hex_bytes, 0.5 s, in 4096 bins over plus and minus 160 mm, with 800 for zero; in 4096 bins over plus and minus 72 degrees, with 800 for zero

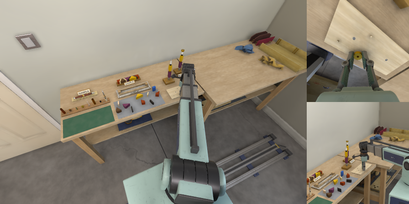R 221 813 714, 0 100 0, 51 0 86, 23. Camera 838, 0 80 61, 100 0 0

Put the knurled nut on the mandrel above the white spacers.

81F80B7038018007D5DDE
